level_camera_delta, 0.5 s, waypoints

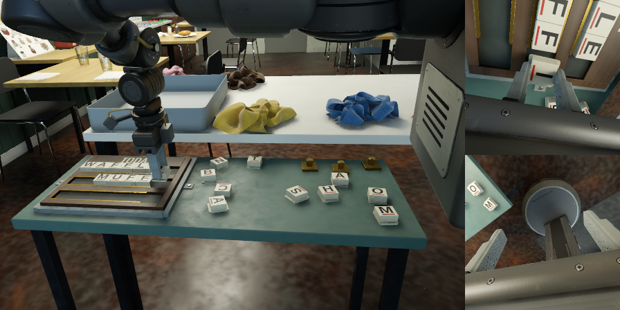R 492 107 511, 0 100 0, 87 0 -49, 110. L -190 378 755, 2 99 12, 14 -12 98, 33. Base. Camera 437, -2 42 91, 100 5 0

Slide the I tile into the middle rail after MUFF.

R501500500 L501511500500500500468 B500500500
